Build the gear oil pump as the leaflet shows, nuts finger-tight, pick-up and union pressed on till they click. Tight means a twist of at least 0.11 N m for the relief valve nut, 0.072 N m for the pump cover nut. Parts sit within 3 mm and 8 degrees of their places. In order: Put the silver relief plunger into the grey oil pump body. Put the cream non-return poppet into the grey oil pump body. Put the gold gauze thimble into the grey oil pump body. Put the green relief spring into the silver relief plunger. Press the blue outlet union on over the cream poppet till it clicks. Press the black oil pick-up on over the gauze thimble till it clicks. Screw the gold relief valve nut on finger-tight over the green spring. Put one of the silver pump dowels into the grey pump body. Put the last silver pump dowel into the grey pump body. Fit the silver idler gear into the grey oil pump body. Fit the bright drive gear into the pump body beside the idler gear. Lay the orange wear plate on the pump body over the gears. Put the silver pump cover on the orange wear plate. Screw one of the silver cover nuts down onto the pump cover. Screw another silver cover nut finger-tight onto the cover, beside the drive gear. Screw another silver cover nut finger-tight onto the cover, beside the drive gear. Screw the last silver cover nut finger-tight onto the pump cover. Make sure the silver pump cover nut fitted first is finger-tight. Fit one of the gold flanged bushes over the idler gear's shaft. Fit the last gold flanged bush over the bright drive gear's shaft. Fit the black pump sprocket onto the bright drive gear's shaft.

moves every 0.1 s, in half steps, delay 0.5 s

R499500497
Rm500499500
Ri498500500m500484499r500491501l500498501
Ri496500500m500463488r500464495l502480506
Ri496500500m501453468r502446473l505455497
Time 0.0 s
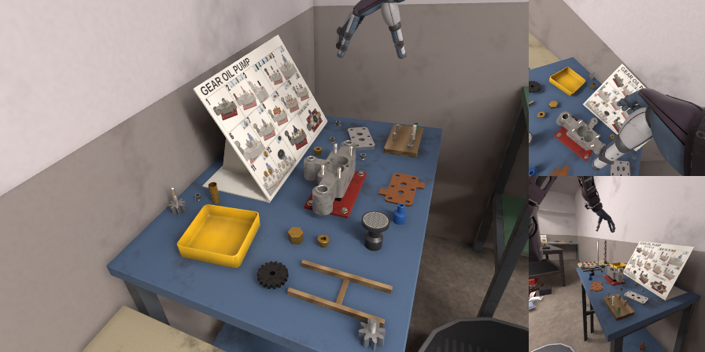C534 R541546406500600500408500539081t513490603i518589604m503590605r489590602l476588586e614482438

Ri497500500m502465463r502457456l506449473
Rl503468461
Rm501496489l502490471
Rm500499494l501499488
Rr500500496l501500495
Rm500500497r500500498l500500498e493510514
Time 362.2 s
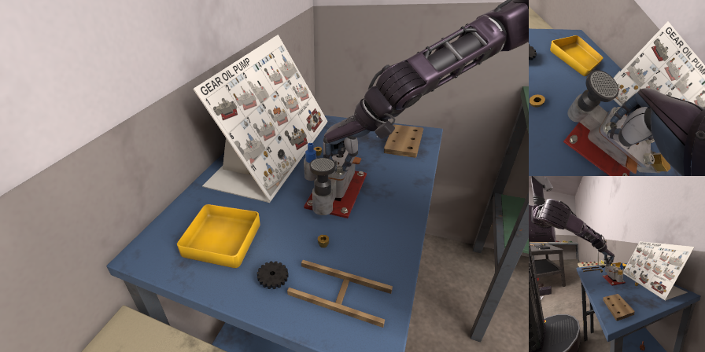C534 R529603405499600500409499541002t509529604i515548605m506538553r491536547l482535543e613537410

Rt502500500m499500505r500499505l500499503
Rm499499504l500500503
Rr500501503l500500502
Rm500500502r500500502
R499498497r500500502
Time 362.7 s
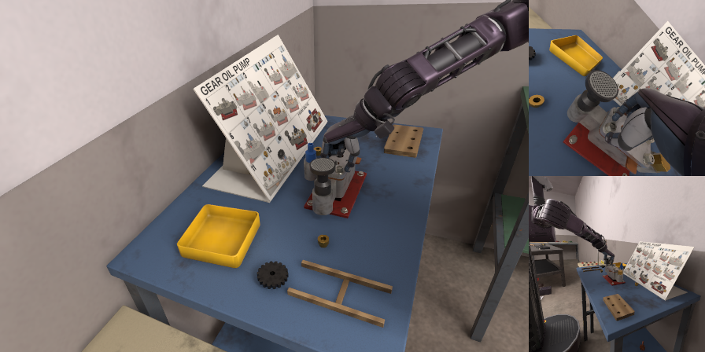C534 R529603405499600500409499541013t511521604i514556605m506537556r491535549l481534545e613537410

Rl501500501
Rm500500501r500500501
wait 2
R499490497500498500500
R498478499501494498500
R492468502501482498500
R485466504500468500500
R477478509498450499500
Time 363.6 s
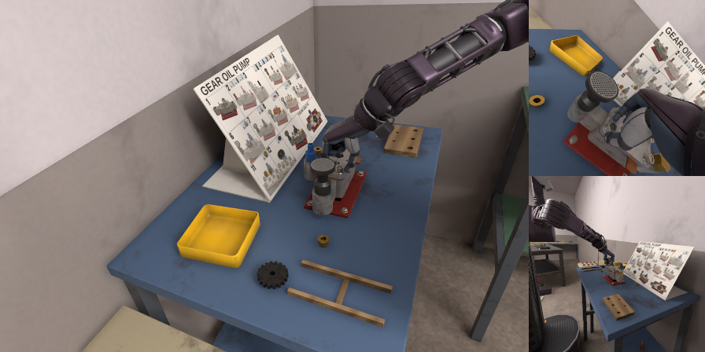C534 R529603405499600500409499541011t512522604i513556605m505536562r491534555l482533550e613537410

R472490513499436497500
R470498513501434498500
R473502511502440501500
R482510505501460503500
R492516502500480500500
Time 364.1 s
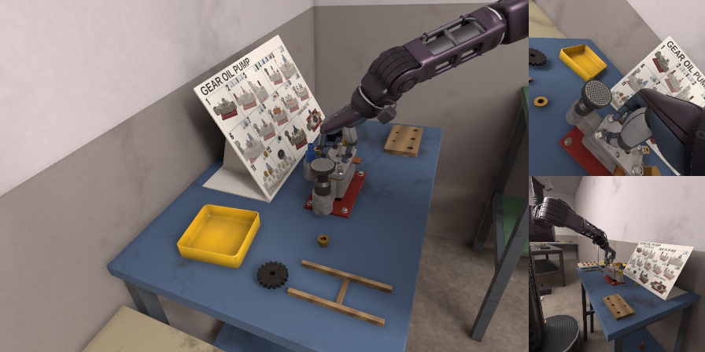C534 R527597406499600500403500526011t512522604i513556605m505536562r491534555l482533550e614535410

R497522498500492500500
R501526496
R502522497
R501512498
R499504497
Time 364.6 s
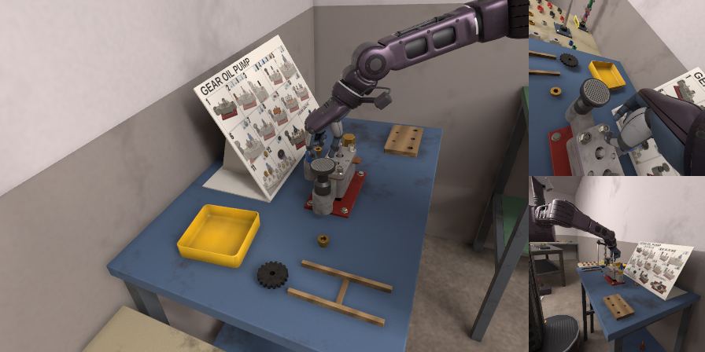C534 R521598409500600500402500480011t512522604i513556605m505536562r491534555l482533550e607535411

hold
hold
hold
Rt501505500i500497500
hold
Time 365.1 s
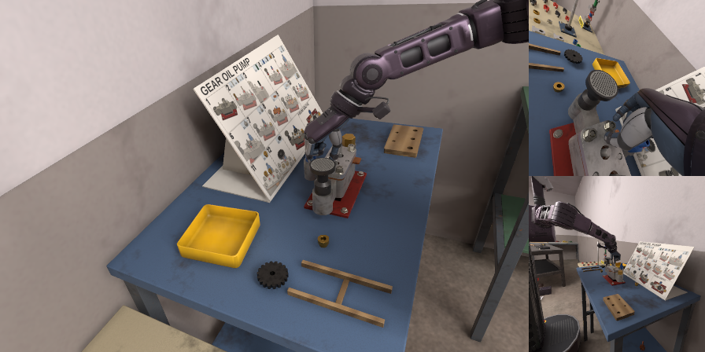C534 R521603409500600500402500478011t512522604i513556605m505536562r491534555l482533550e606537411

hold
Rt500504500i500497500
Rt500504500
Rt500499500i500497501
Ri500497501
Ri501496500
Ri501493500
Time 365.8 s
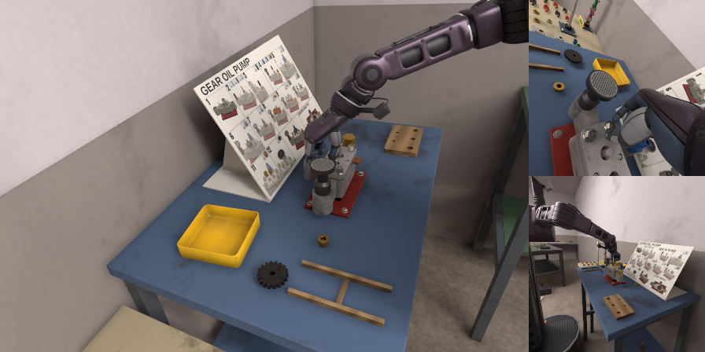C534 R521603409500600500402500478006t513526604i513553605m505536562r491534555l482533550e605537411

Rt500506499i501493498
Rt502517495i503484493m500500498r500500498l500500499
Rt503526489i505475486m500500497l500500498
Rt503527488i505473485r500500497
R501498496502506501500t503527488m500500497l501500498
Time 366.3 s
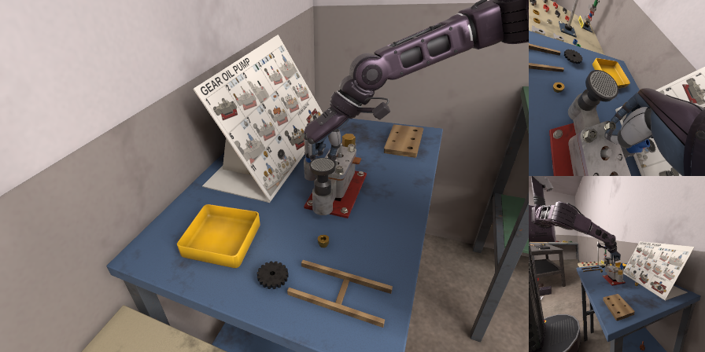C534 R521603409500600500402500478005t513525604i513550606m505536562r491534555l482533550e605537411

R501498496502518501500i505473485r500500498l501500498
R501498498500526500500m500500497r500500498
R501498498500530500500r500500498l500500498e504492501
R501498498500530500500
R501498498500530500500t506527488m500500498r500500498l500500498
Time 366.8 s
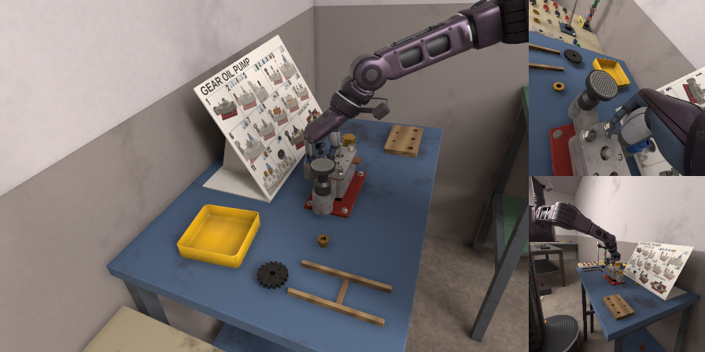C534 R521603409500600500402500479001t513528604i514547605m505536559r492534553l482533548e605537411

R500498500500530500500
R500498500502530501500
R501498498502530501500t508527488i505474486m500501498r500501498l500501499
R501498498500530500500
R500498500500530500500
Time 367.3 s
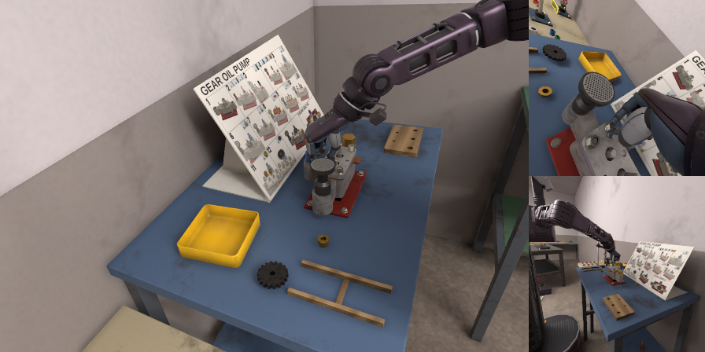C534 R521603409500600500400500502001t510528604i514547605m505537556r492534550l482533545e607536411

R502498501500530500500t511527487i505475486m500500499r500501499l500501499
R502498501501526498500
R503498499501520498500
R501500498500498500500
hold
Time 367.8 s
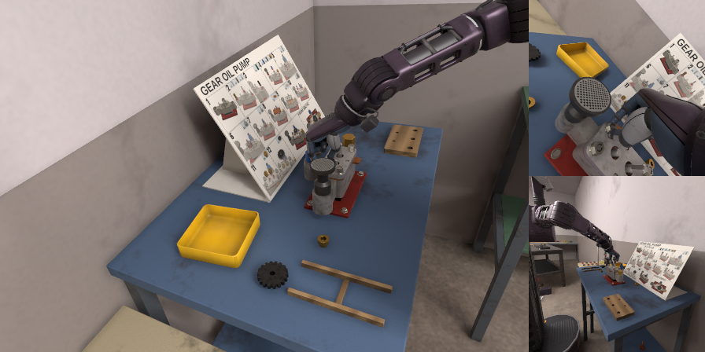C534 R521603409500600500404500527001t508528604i514547605m505538553r492535548l482534543e607537411

Rt513528487i505476487r499501500
R501498498
hold
hold
R501498498500502500500
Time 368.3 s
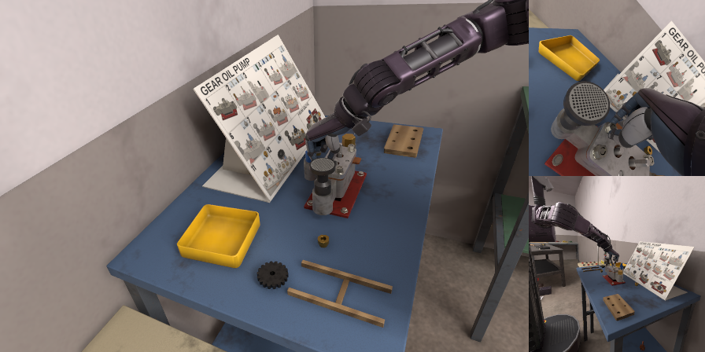C534 R521603409499600500408499538001t508528604i514546605m505538553r492535547l482535543e606538411

R501498498500506500500
R501498498500508500500t514529486i505476488
R501498498500508500500
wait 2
Rt512524490i504479490
Rt505511497i501491497
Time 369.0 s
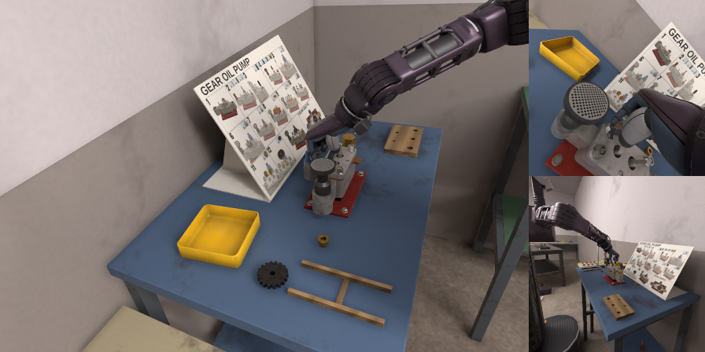C534 R521603409499600500408499540001t509528604i514547605m505538553r491536547l482535543e606538411

Rt500499500i500501500
Rt500497500i500503500
Rt501496500i500505500
Rt502494500i499508499m500499504r500498502l500499503
Rt503496500r501498503
Rt502499500i499504500m500498504r500499505l501498505
R499500497t502501500m500500505r500500504l500500503
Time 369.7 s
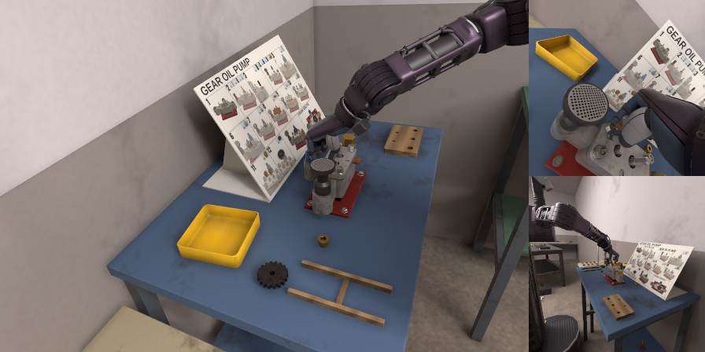C534 R521603409499600500409499542004t509526604i514549606m505538553r491536547l482535543e606538411

Rr500500502l500500502
Ri500499500m500501504r500500502l500500501
Rm500500502l500500501
Rm500500502r500500502
Rl500500501
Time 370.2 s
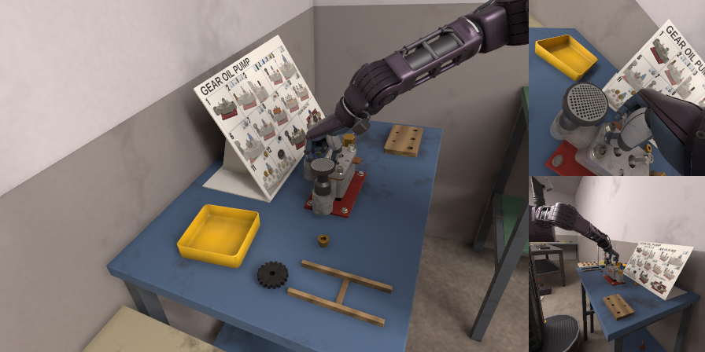C534 R521603409499600500409499542012t512522604i513557605m505536557r491534551l482533547e606538411

Rr500500501
Rr500500501
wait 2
R499492497
R499480497
R502454497
R505432489501498498500
R515418467500492500500
R525424437500484500500
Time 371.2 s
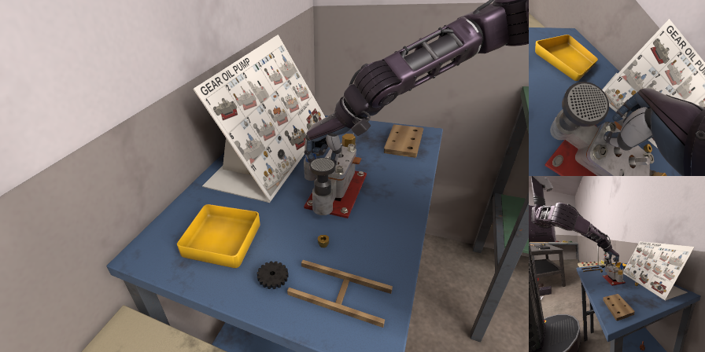C534 R521603409499600500409499542011t512522604i513556605m505536562r492534555l481534549e606538411

R531448406500476500500
R524478381499468497500
R486514376499464497500e448500506
R449544385499464497500
R443568419498472499500
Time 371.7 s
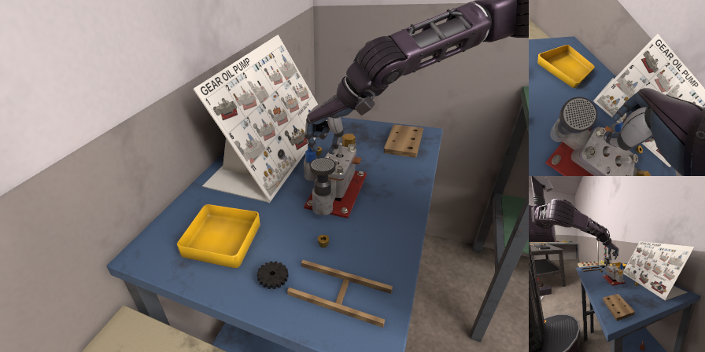C534 R522591406499600500409499540011t512522604i513556605m505536562r492534555l481534549e609534411

R463582458498486499500
R487582484
R500576493499498502500
R502552497
R501530498
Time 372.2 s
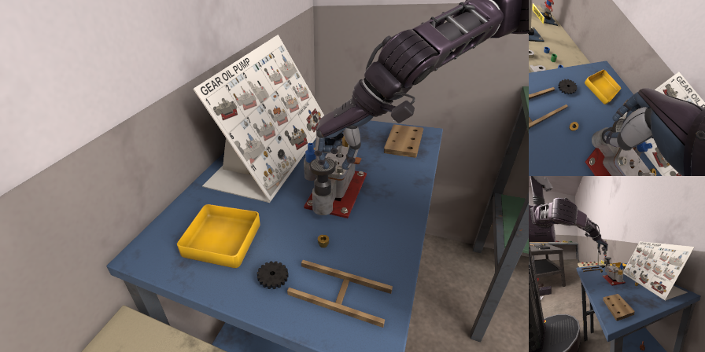C534 R522588380500600501401500515011t512522604i513556605m505536562r492534555l481534549e602534412

hold
hold
hold
Rt500499501i500501501m500500501
R499500497t500492502i500510502m499501510
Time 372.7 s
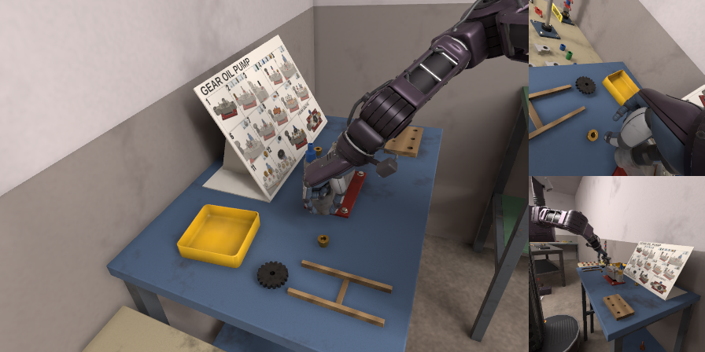C534 R517606375500600500400500509011t512522604i513556605m505536562r492534555l481534549e593542411

Rt500481501i501520501m498510527
Rt500473499i504526499m498535539
Rt500475497i507522497m500546532
Ri506513497m502542515
Rm502524502
hold
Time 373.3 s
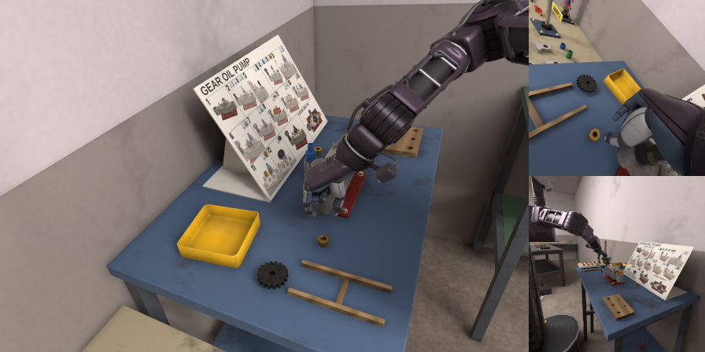C534 R517607375500600500400500509015t512520605i513559607m505536565r492534555l481534549e593543410

Rm500504499
Rt500503501i500501500m500498500l501499501
Rt500517502i500490500m500488500
hold
Rt500513500i500491499m500488500
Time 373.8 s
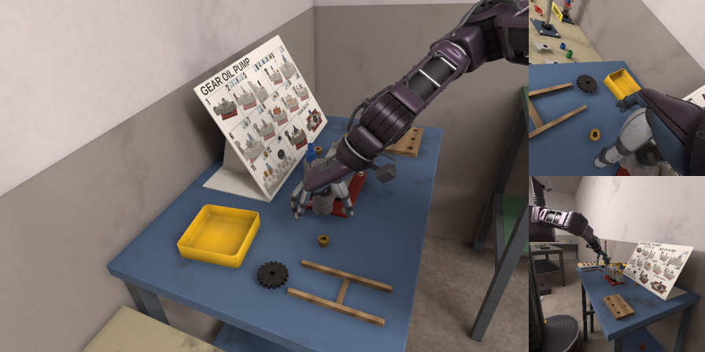C534 R517608375500600500400500509081t512490603i519586605m505586606r492534555l481534549e593543410

Rt500508499i500492499m500488500
Rt500509500i500489500m500488500
Rt500507500i500495500m500495500
Ri500495500m500495500
Rt500503500
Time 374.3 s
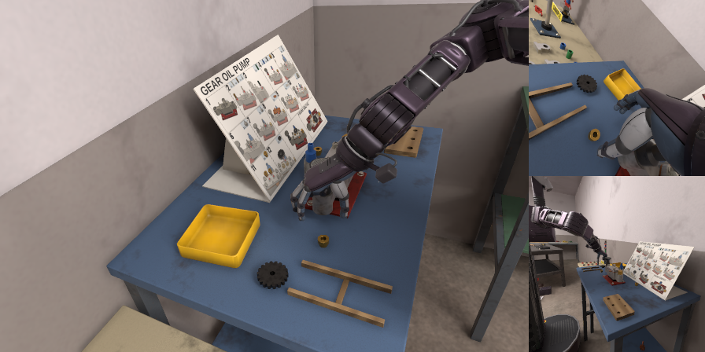C534 R517608375500600500400500509060t512504605i519576606m505578605r492534555l482533550e593543410

Rt500499500i500499500m500499500
Rt501507499i500496500m500496499
Rt500501500i501499500m500499500
hold
R499504497t500497500i500501500
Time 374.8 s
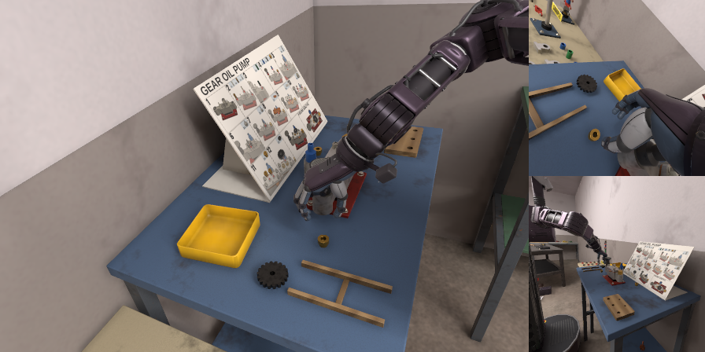C534 R517608375500600500400500509039t512514605i519566605m505566605r492534555l482533550e593543410

R499510497502500501500
R499518497
R501526498
R501532498
R499536497
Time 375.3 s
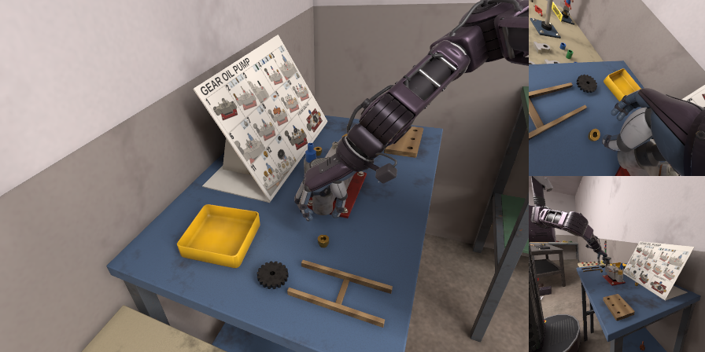C534 R517608375500600500400500509034t513516605i520564605m505563605r492534555l482533550e593543410

R499538497
R499540497
R501538498
R501534498e491510496
R498524499e492506497
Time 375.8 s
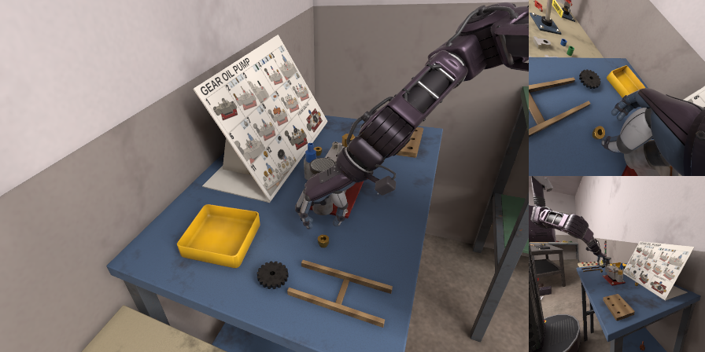C534 R517614375500600500400500509036t513515604i520564605m505563605r492534555l482533550e592546410

R498514499
hold
hold
hold
R502498497t500505500i500495500m500495500
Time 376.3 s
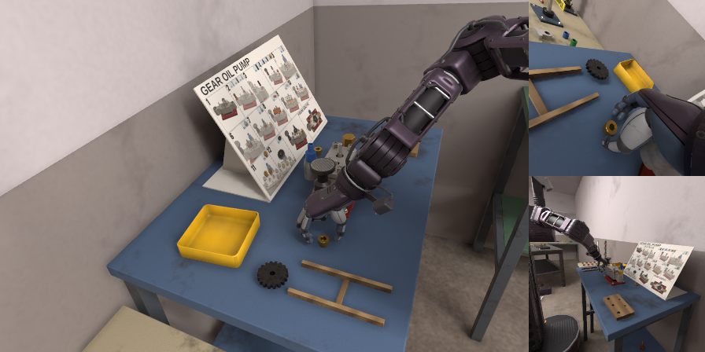C534 R517623375500600500400500509036t513515604i520564605m505563605r492534555l482533550e591550409

hold
R502498497499500497500i500495500m500495500
Rt500504500i500495500m500495500
R499500497500500500500i500495500m500495500
R499500497t500504500i500495500m500495500
Rt500504500i500495500m500495500
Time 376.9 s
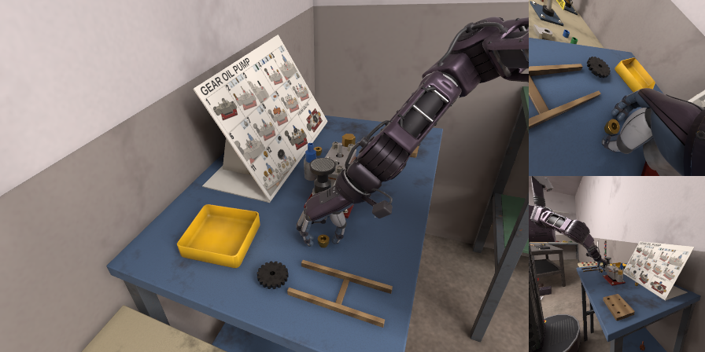C534 R517624375499600500400499509032t513517604i520561605m505561605r492534555l482533550e590551408

Rt500504500i500495500m500495500
Rt500499500i500494500m500500499
Rt500502500i500499500m500498499
Rt500508498i500498499m500496498r500500499l500500499
Rt501511497i499498498m500495498r500500497l500500498
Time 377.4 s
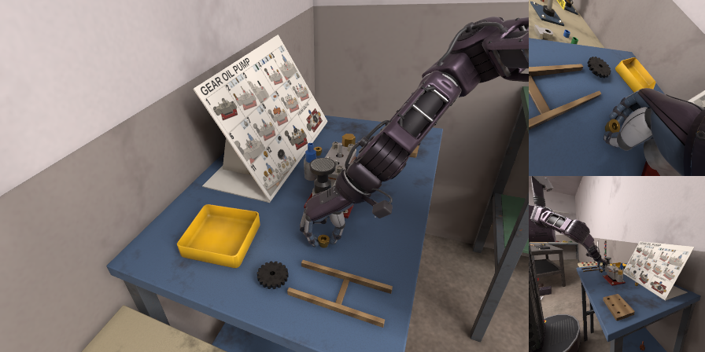C534 R517624375500600500400500509019t513522604i520554605m505554606r492534555l482533550e590551408

Rt501509498m500496499l501500498
Rt500509498i499496499m500495499l501500498
Rt500508498m500495498r500500498l501500498
R501494498r500500498l500500498
R501488498r500500498l500500498
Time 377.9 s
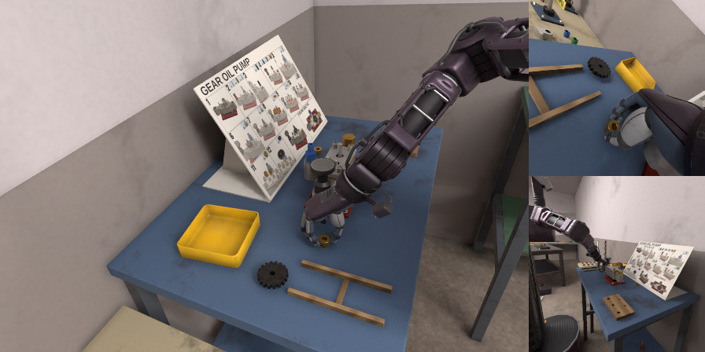C534 R517624375500600500400500509016t513523605i520551606m505552605r492534555l482533550e590551408

R499470497
R499444497r500500498l500501498
R498420499
R499406497
R499400497t500510497r500501498l500501499
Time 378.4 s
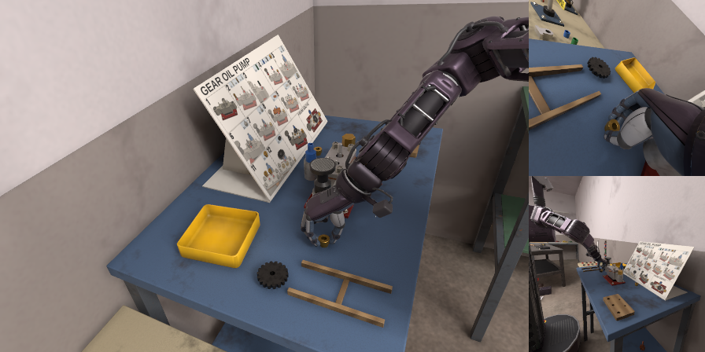C534 R518624375500600500400500509015t513524604i520551606m505552605r492534551l482533546e590551409

R499400497t500511497i499495498m500494498e514452507
R508402506500502500500t500512497l500501499e523450505
R522406517500504500500r500501499
R545420544501508498500
R567444580501512498500
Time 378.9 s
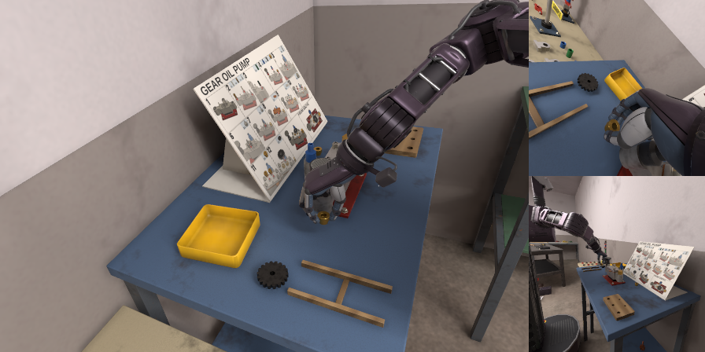C534 R517607375500600500400500509015t513523604i520551605m505552605r492534549l482534544e593544410

R562486609498514499500
R538528628498516499500
R507560627500516500500
R489572608503514499500
R485564574
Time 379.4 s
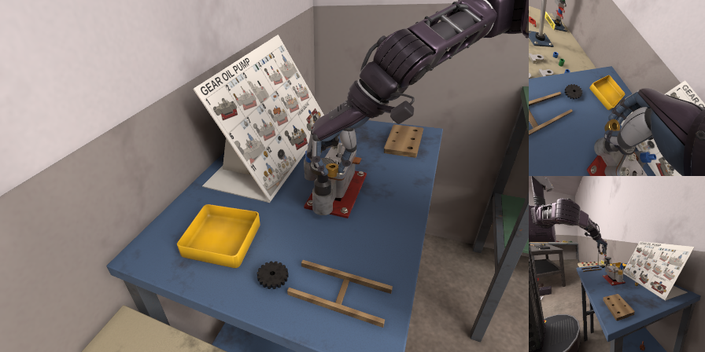C534 R523584381500600501401500513015t513524604i520551605m505552606r492535547l482535543e602533412

R490542537501504498500
R495520511
R500506500502502501500t501510498i499496499r499501500
R499502497t500508498i500497499m500495498
hold
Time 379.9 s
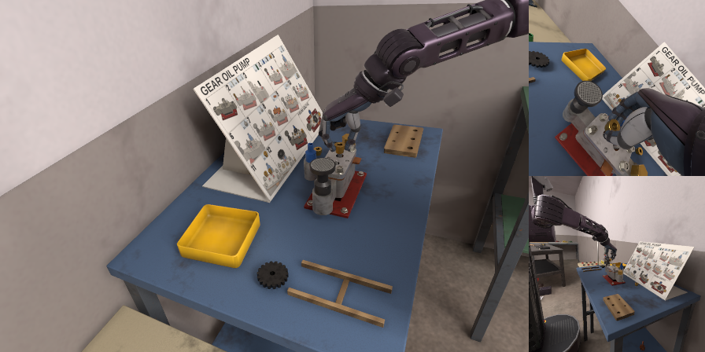C534 R529594410500600500403500525015t513524604i520551605m505552606r492536547l482535543e617534410

hold
hold
hold
hold
R498498496
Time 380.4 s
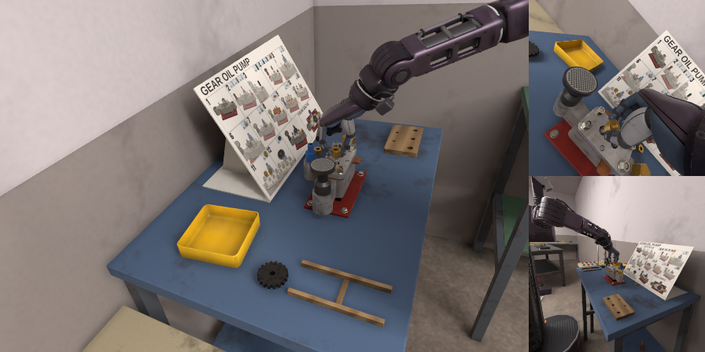C534 R528598413500600500404500526015t513524605i520551605m505552606r491536547l482535543e615535410

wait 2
Rt501509498i499496499
hold
Rm500494498
R499502497506500499500
R499504497511500498500
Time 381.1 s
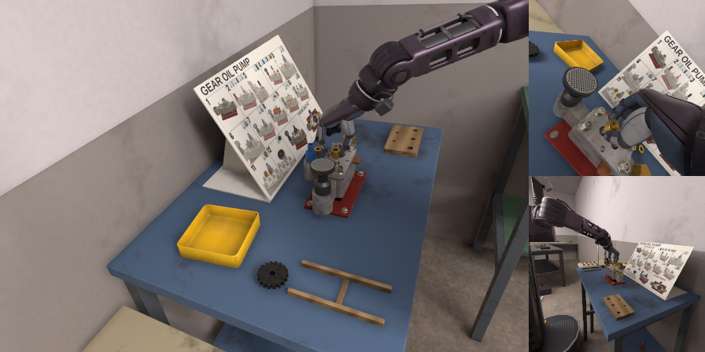C534 R528598413500600500404500526015t513524604i520551605m505552606r491536547l482535543e615535410

R501508496
R501508498
R501508498
R501508498
R499510497
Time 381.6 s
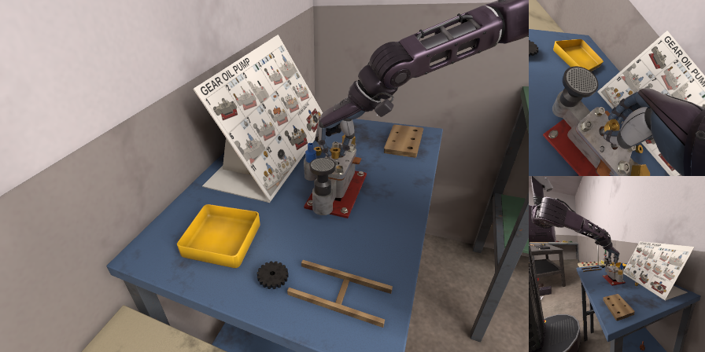C534 R528598413501600502404500526015t513524605i520551605m506552606r491536547l482535543e615535410

R499510497
R499510497
R501508498
R501508498
R499508497
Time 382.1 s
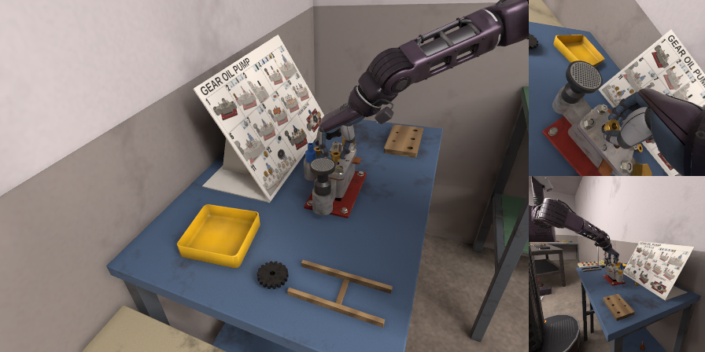C534 R528600413501600505404500526015t514524605i520551605m506552606r491536547l482535543e614536410

hold
Rt500510497i499495498m499494498
Rt500506498i499496499
R498500499t500506498
Rt500505499
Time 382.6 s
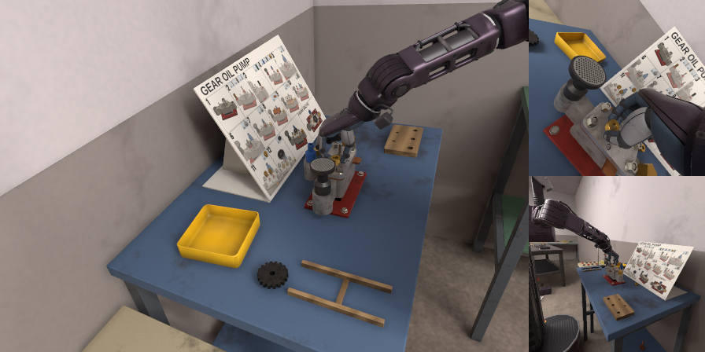C534 R528603413501600505404500526015t514524605i520551605m506552606r491536547l482535543e614537410

hold
Rt500506499
hold
R498502499t500507498i499496499
Rt500508498m501496499
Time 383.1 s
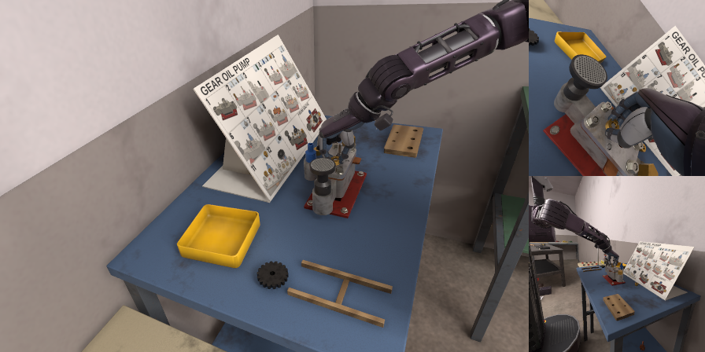C534 R528603413501600505404500526008t514528603i520548605m504548605r491536547l481535543e613537410

Rt500507498
hold
Rt500507498
Rt500508498i498495499m500495498
R498500499i498495498m500494497
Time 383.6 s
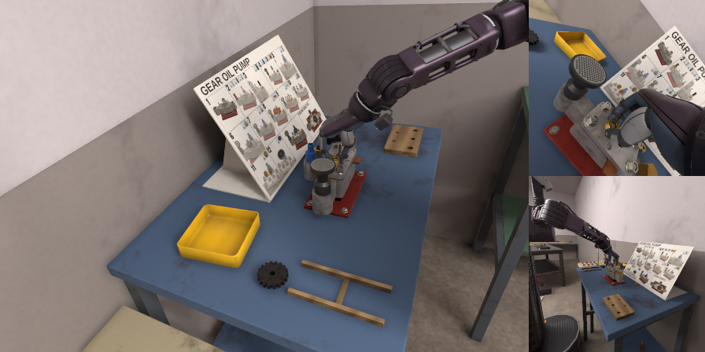C534 R528603414501600505404500526008t513528604i521548605m504548605r491536547l481535543e613537410

hold
Rt501509497
hold
Ri499495499
Rt500509498
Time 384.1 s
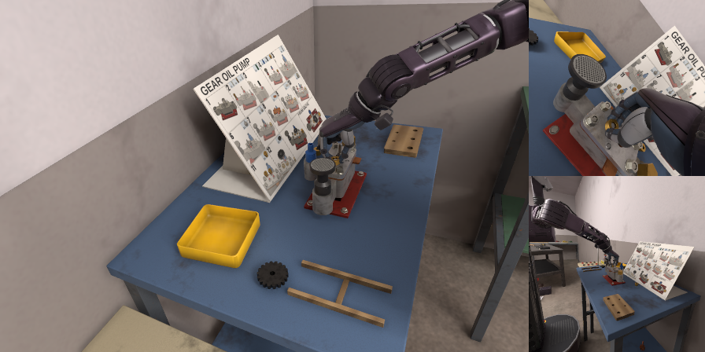C534 R528603414501600505404500526008t513528604i521548606m505548606r491536547l481535543e613537410

hold
hold
hold
Rt500508498i498496499m500497499
Rt500503499i499500499m500500499r500500501l500500501
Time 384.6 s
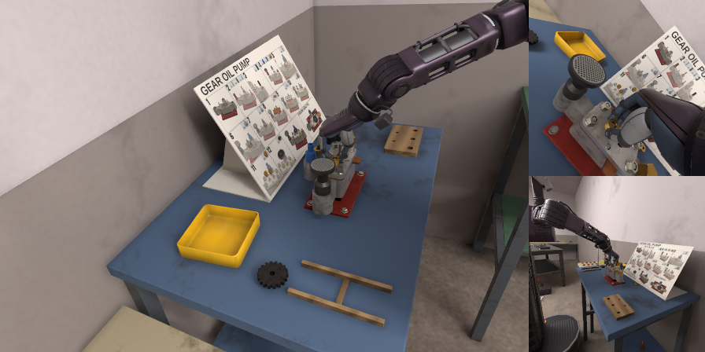C534 R528603414501600505404500526007t514528604i521548605m505547605r491536547l481535543e613537410

Rt500498500i500504500m500503500r500499502l500499501
Rt500493500i500508500m500508500r500499503l501499502
Rt500488500i501513500m501513500r500499504l501499503
Rt500493500i499509500m501510500r500499504l501499504
Rt500497500m501505500r500499504l501499504
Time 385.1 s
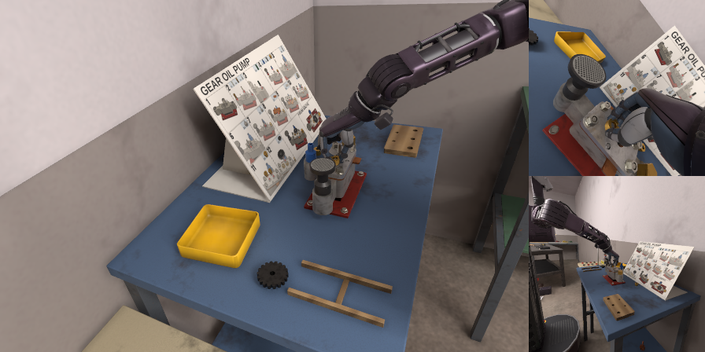C534 R528603414501600505404500526008t513528604i521548606m504548605r491536547l481535543e614537410

Ri499501500
Rr500499502l501500502
R499502497
hold
hold
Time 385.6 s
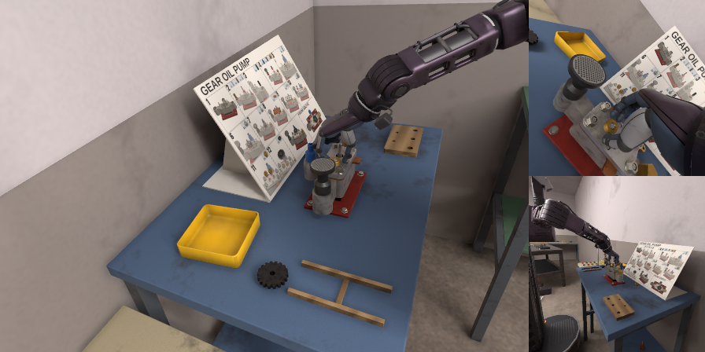C534 R528603414501600505404500526030t513518605i520560606m505560605r491535553l482533547e613537410

R499500497
hold
R499498497
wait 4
R499498497
R501496498
hold
hold
hold
R499488497t500497500i500503500m500503500
R498474499
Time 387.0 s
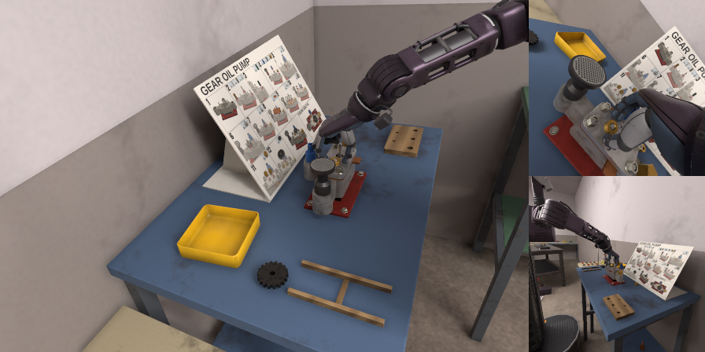C534 R528603413501600505404500526030t513518605i520560606m505560605r491533555l482533550e613537410

R488448507500508500500m500503500
R475432524500524500500
R451446563499554502500
R438480601498582503500
R460526622498588503500
R493560630498584503500
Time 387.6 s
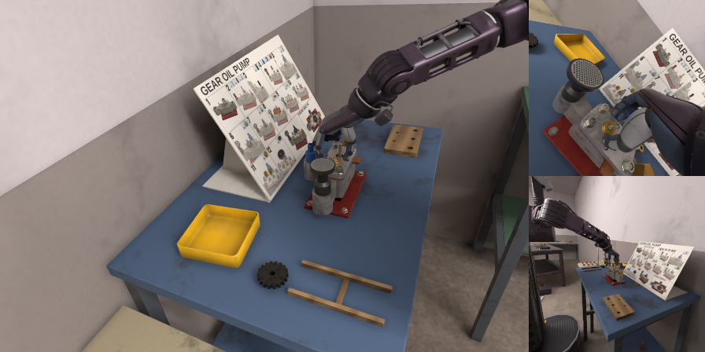C534 R528600414501600505404500526033t513516605i520562606m505562605r491533555l482533550e614536410

R520580629501576503500e447528496
R527584619501568503500e442532493
R522582594502554501500e439534491
R514572562502536501500
R508550532502518501500
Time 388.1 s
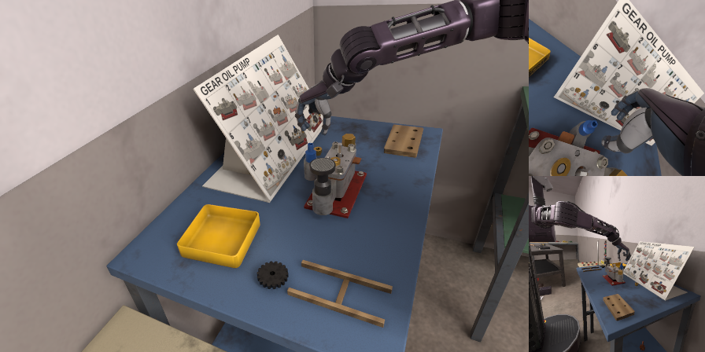C534 R518593431501600502427500568036t513515605i520563606m505564605r491533555l482533550e602536411

R505528511
R503510499503502499500
hold
hold
R502506497
